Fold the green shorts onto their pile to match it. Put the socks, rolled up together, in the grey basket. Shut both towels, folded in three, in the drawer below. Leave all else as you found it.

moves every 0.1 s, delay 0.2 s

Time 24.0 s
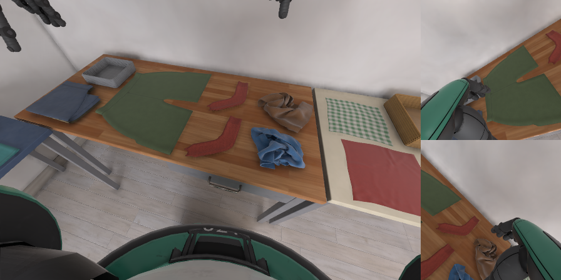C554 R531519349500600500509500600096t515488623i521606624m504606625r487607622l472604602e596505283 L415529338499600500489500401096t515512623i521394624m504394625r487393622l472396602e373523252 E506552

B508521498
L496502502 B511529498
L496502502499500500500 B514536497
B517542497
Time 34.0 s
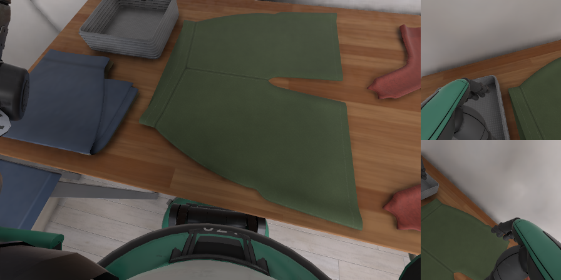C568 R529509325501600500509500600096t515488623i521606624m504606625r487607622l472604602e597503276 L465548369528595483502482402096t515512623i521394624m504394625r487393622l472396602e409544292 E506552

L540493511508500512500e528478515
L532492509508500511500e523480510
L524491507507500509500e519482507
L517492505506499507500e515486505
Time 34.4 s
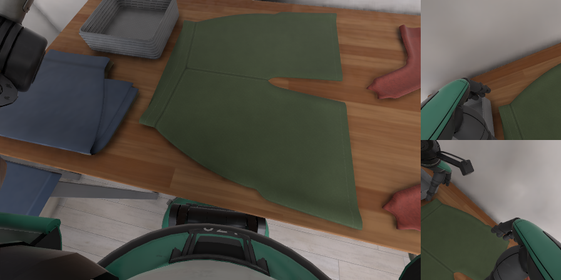C568 R529509325500600500509500600096t515488623i521606624m504606625r487607622l472604602e597503276 L485546375508599493503493400096t515512623i521394624m504394625r487393622l472396602e425532301 E506552

L511495504505499505500e510491503
L506497502503500503500
hold
hold
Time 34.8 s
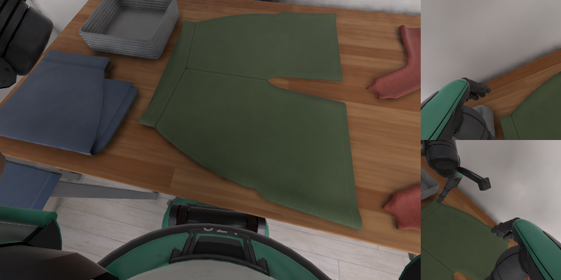C568 R529509325500600500508500600096t515488623i521606624m504606625r487607622l472604602e597503276 L490544378500600500504500400096t515512623i521394624m504394625r487393622l472396602e430528303 E506552

R501500500 L500500500m500501500r500501500
R505501504t500501500i500499500m500499500r500499500e505498496 Lt500499500i500501500
R510503509t500502501i500498501m500497500r500497500l500498501e508494490 L501501501t500498501i500502501m500503500r500503500l500502501
R517505515t500505502i500497501m500498500e513493486 L501503501t500493502i500504501m500504500r500502500
R523508520t500504501i500496501m500498500r500498500e514499487 L501504502t500496501m500502500r500502500
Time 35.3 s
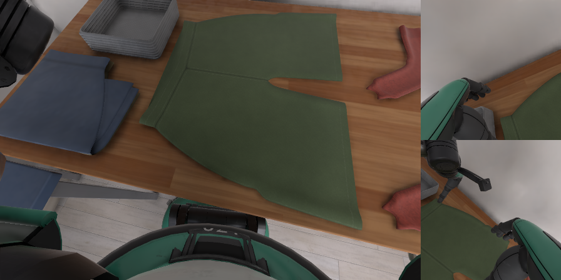C568 R530510326501600500508500600096t515488623i521605624m504606625r487606622l472604602e598503276 L490544378500600500504500400096t515512623i521395624m504394625r487394622l472396602e430528303 E506552

R528511525t500505501r500497500l500498501 L501504503t500495501i500503501r500503500l500502501
R530514527t500509502i500496501m500498500r500495500l500497502 L502506503t500492501i500504501m500501500r500505500l500504502
R530515528t500503500i500498500m500495500l500499501 L502506503t500499500i500503500m500504500l500501501
R530517528t500501500i500496500m500495500r500495500l500498501 L502507502t500495501i500504501m500503500r500505500l500504502
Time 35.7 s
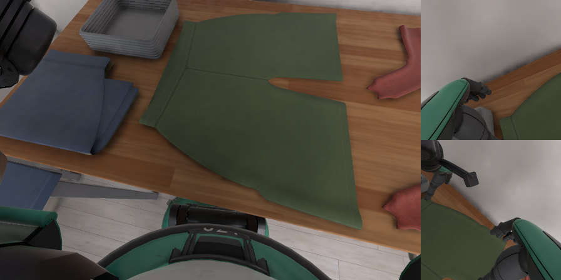C568 R539513335501600500508500600095t515493624i521601626m504604625r488603622l472602603e603502271 L490545379500600500504500400093t515506625i521399625m504397625r488397622l472398603e430528303 E506552

R529518527m500495500l500497501 L501507502t500501499i500499499r500502500l500497499
R528519527i500497500m500495500r500495500 L501507503t500498499i500503499m500505500r500505500l500501501
R527520527i500497500m500495500 L501508503i500502499
R526520526t500503499i500497500m500495500r500495500l500496502 L502508503t500497500i500504500m500505500r500505500l501506503
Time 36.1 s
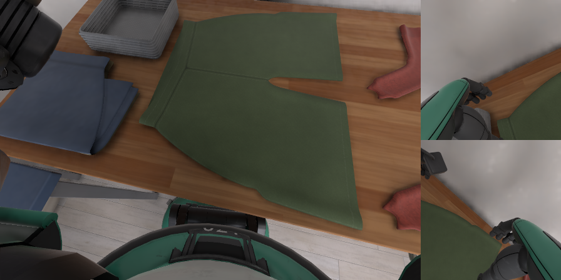C568 R553521348500600500508500600086t515496625i521596626m504598625r488596622l472598605e607509270 L491549380500600500504500400085t515501625i521402626m504400625r488403622l472400605e431530303 E506552

R525521525t500495499i500497500m500495500l501495503 L502508503t500496500i500505500m500505500r500504500
R524522525t500494499i500497500m500495500r500495500l501493503 L502508502t500495500i500503500m500501500r500504500l500506502
R523523526i500497499m500496500 L501508502t500484500i500507500m500504500r500503500l500505502
R522523525i500497500m500495500r500495500l500496501 L502508503t500497500i500503500m500504500r500504500l500503501
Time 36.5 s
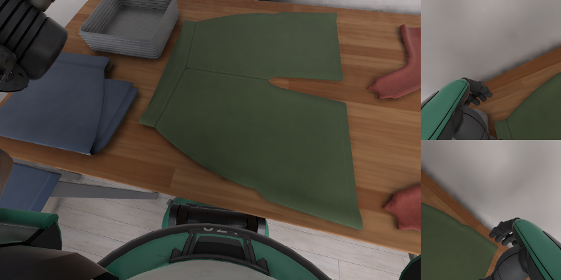C568 R564529360500600500508500600082t515495625i521592626m504591625r488591622l472594607e607513270 L492552381500600500504500400075t515498624i521408625m504407625r488409622l473405607e432531303 E506552

R521524524i500496500m500495500l499498500 L502509503t500497500i500505500m500505500r500505500l500505501
R520526524500501500500i500495500m500495500r500495500l499499499 L502509503t500499500i500505500m500505500r500505500l500506501
R519528524m500496500r500496500l499501499 L501510502m500505500r500505500l500505500
R519529523501501500500i500496500m500495500r500495500l499502499 L502510502t500496500i500505500m500505500r500505500l500505500
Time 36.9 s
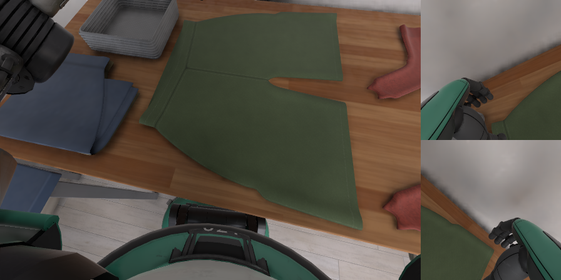C568 R572538370500600500508500600081t515492624i521589626m504586625r488586622l473585610e606516272 L493556382500600500504500400064t515491625i521412625m504411625r488413622l473410609e433532303 E506552

R518531522i500495500m500495500r500496500l499503498 L502510503t500497500i500505500m500505500r500505500l500504500
R517532522501502499500i500495500m500495500r500495500l499505498 L502510503t500497500i500505500m500505500r500505500l500505500
R514530520i500495500m500496500r500496500l499508498 L501510502t500497500i500505500m500505500r500504500
R512526517i500495500m500497500r500496500 L501509502t500496500i500504500m500505500r500504500l500503500
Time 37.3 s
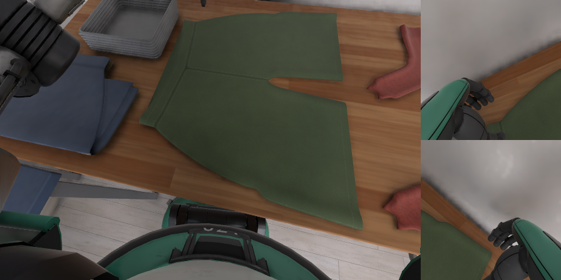C568 R580551380500600499510501600075t515492624i521583625m504580625r488581622l473582611e602521276 L494560384500600500504500400054t515487625i521419625m504417625r488419622l472418609e434534303 E506552

R509520512t500504501i500499500m500499500 L501507501m500504500
R505514508t500516502i500494499m500497499 L502504500t500494500i500503500m500502500
R502506504501501500500t500505500i500498500m500499500l500496500 L501502500t500499500i500501500m500502500
Rt500506499l500490500 L500500500t500495499i500503500m500502500
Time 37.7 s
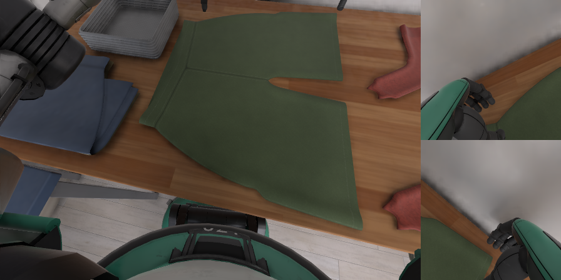C568 R586563387500600499511501599070t515492624i521577625m504576625r488576622l472590609e597525280 L494564385500600500504500400045t515483625i521424625m504423625r488424622l472422609e434536303 E506552

R500500500t500505499l500489500 Lt499501500i500499500m500501500
Rt500509499l500496500
Rt500511500l500497500
Rt500512500 Lt500501500
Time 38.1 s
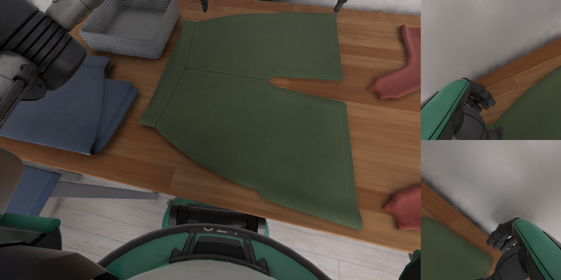C568 R586565389500600500512500599056t515504625i521575625m504575625r488576622l472580609e596525281 L494565385500600500504500400039t515480624i521426625m504425625r488424622l472422609e435536303 E506552

Rt500510499i500495499m500497499
Rt501520497i500488498m500494499
Rt500502500i500501500m500501500
Rm500503501
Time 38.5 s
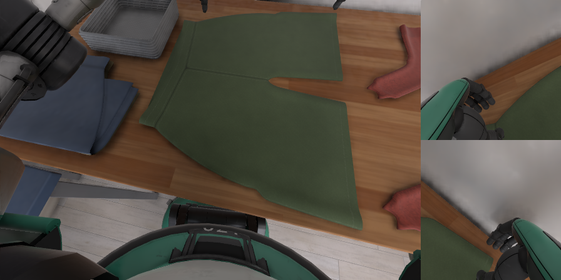C568 R586565389500600500512500599043t515516624i521574625m504575625r488576622l472578609e596525281 L494565385500600500504500400042t515481625i521424625m504425625r488424622l472422609e435536303 E506552

hold
hold
hold
R500501500 L500502499
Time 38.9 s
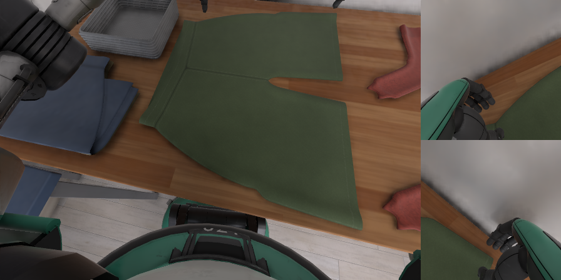C568 R586565389500600500512500599042t515519624i521575625m504575625r488576622l472578609e596525281 L494565385500600500504500400042t515482624i521424625m504425625r488424622l472422609e435536303 E506552

R500504500 L500505499
R500508500 L500508499
R500510499 L500510499e498501499
R500512499 L501513498
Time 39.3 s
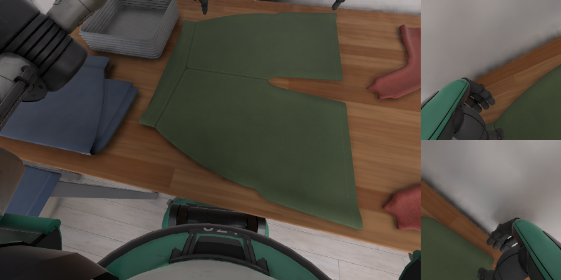C568 R586567389500600500512500599042t515519624i521575625m504575625r488576622l472578609e596526281 L494567385500600500504500400042t515482624i521424625m504425625r488424622l472422609e434537303 E506552

R500513500 L501513498
R500514500 L500514498
R500512500 L500512499
R500508500 L500509499
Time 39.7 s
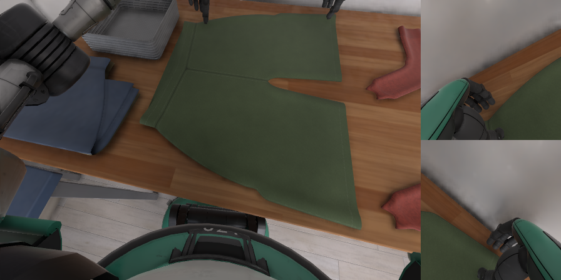C568 R586572389500600500512500599042t515519624i521575625m504575625r488576622l472578609e596528281 L495572384500600500504500400042t515482624i521424625m504425625r488424622l472422609e434539302 E506552

R500505500 L500506499
R500503499
R500501499
hold
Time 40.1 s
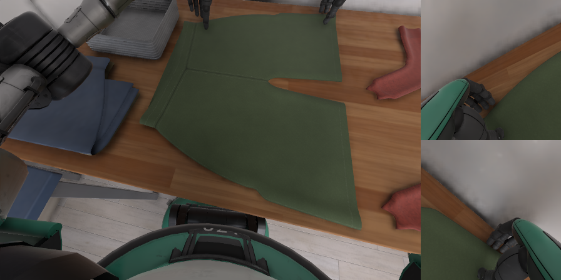C568 R586576389500600500512500599042t515519624i521575625m504575625r488576622l472578609e596530281 L495576384500600500504500400042t515482624i521424625m504425625r488424622l472422609e433541302 E506552

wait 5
L500500499
R500500500 L500501499
R500502500 L499502500
R499503499 L500503500
R500503499 L500503500
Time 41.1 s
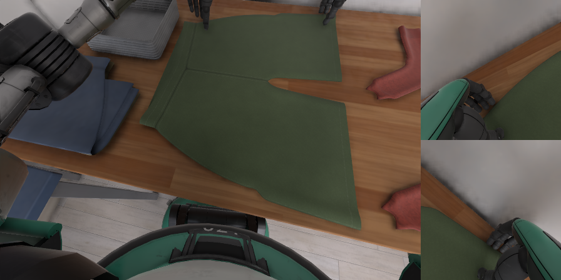C568 R586576389500600500512500599042t515519624i521575625m504575625r488576622l472578609e596530281 L495576384500600500504500400042t515482624i521424625m504425625r488424622l472422609e433541302 E506552

R500502500 L500503499
R500502500 L500502499
R500503499 L500502500
L500503501
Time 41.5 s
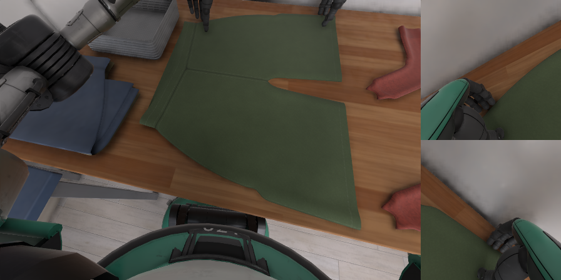C568 R586577389500600500512500599042t515519624i521575625m504575625r488576622l472578609e596530281 L495577384500600500504500400042t515482624i521424625m504425625r488424622l472422609e433542301 E506552

Rt500499500 L500503500
L500503500
L500503500
L500503500
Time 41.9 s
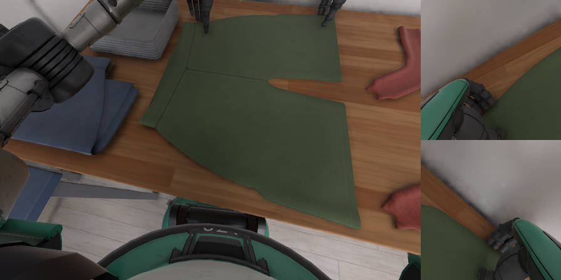C568 R586577389500600500512500599042t515519624i521575625m504576625r488576622l472578609e596531281 L495579384500600500504500400042t515482624i521424625m504425625r488424622l472422609e433542302 E506552

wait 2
Rt500498500
Rm499499499 Lt501501500
hold
Rt500498501
Rt500497501
Rm501501501
R500504501498500500500 L500503501498500500500
R500504501497500501500 L500503501496500500500
L500503501496500500500
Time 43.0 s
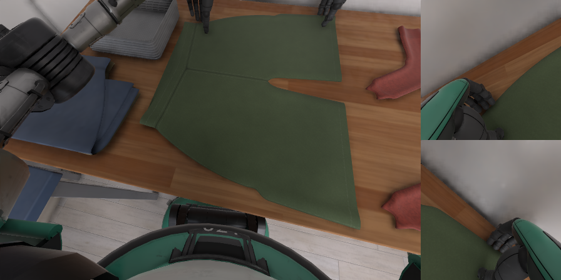C568 R586577389500600500512500599042t515519624i521575625m504575625r488576622l472578609e596530281 L495579384500600500504499400042t515481624i521424625m504425625r488424622l472422609e434542302 E506552

Rt500501500i500498500m500498500r500498500l500498500 L500504500t500499500i500502500m500502500r500502500l500502500
R500503499t501505499m500499500r500494500l500495500 L500504499t500496500m500501500r500506500l500506500
R500504498t501513498i500494500m500497500l500495500 L500504498t501487498i500506499m500503499l500506500
R500504498t502524494i500489498m500494499l500496500 L500504497t502476494i500513497m500506498l500505500
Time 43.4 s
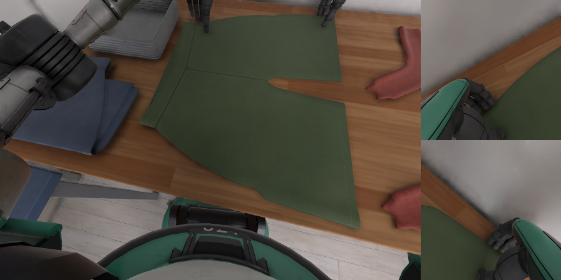C568 R586577389499600498512502599042t515518625i521574625m504574625r488575622l472577609e595530282 L495579384501600496504496400041t515482624i521425625m504426625r488425622l472423609e435542302 E506552

R500504497t503532489i500483496m500491498r500498500l500497500 L501504497t503469490i500519496m500509498r500503500l500503500
R500504497t503527490i500483496m500491498r500496500l500496500 L501504497t502475491i500517496m500509498r500503500l500503500
R500503497t502517494i500487497m500492499r500495500l500495500 L501502497i499511498m500508499r500505500l500505500
Rt500508498i499491498m500494500r500494500l500494500 L500502497t500492497i499509498m500507499r500506500l500506500
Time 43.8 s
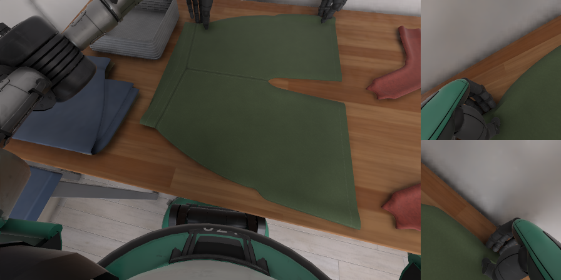C568 R586577388499600498512502599013t517539620i521566624m504568624r488570622l472572609e596530281 L495579383501600496504496400011t517460619i521436623m504432623r488431622l472429609e434542302 E506552

R500503497i499489497m500495500r500494500l500494500 L500503497t501491497i499511498m500506500r500506500l500506500
Rm500496500r500495500l501495500 L500504497t501491497i500511497r500505500l500505500
R501504497t500508497i500488497m500497500r500495500l501496500 L500504497t501489495i500513496m500506499r500505500l500504500
R501504497i500488496m500497499l500497500 L500505497t501488495m500506498r500504500l500504500
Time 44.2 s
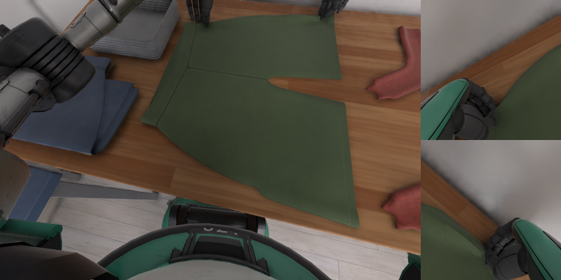C568 R586577387499600498512502599000t517549618i520561624m504559623r488562622l472564609e597531280 L495579382501600496504496400000t517453618i520440624m504439623r488438622l472436609e434543302 E506552

R501504497t501511495i500486495m500496499r500497500l500497500 L500504497t501487494i500514495m500506498r500503500
R500505497t501514494i499484495m500495499r500498500l500497500 L500504497t501485493i499515495m500507498r500503500l501502500
Rt501514493 L500505497t501485493i499516495l501502500
R501505497t501515493i499483494r500498500l500498500 L500505497t501484492
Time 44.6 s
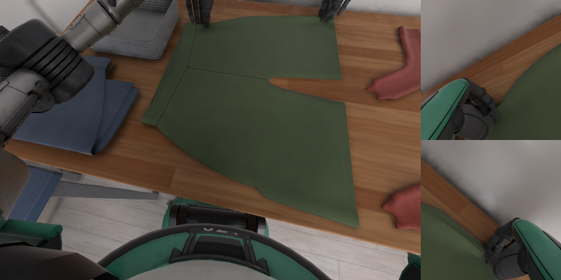C568 R586577387499600498512502599000t518549618i521561624m504557623r488558622l472560609e598531280 L495579382501600496504496400000t517453619i521440624m504441624r488442622l472440609e433543302 E506552

R501505497t502515492i500482493m500496498r500497500l500498500 L500505497t502483492i500518494m501508497r500502500l500502500
Ri500482493l500498500 L500505498r500502500l500502500
Rt502515492i499481493m501495498 Lt502482491i499518493m501508497r500503500l500502500
Rl500499500 L501505499t501481490i498519492m500509496l500502500
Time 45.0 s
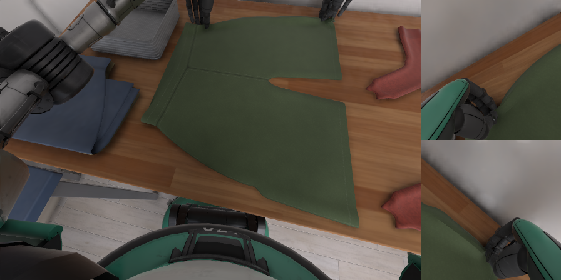C568 R586577386499600499512502599000t517551618i521561625m504555623r488556622l472558609e599531279 L495579381501600496504496400000t517453619i521440625m504442624r488444622l473442609e433543301 E506552

Rr500499500l500499500
R501505499t502516492i500480493m500496499l500499500
Rr500499500l500499500
Rr500499500l500499500 L500504500
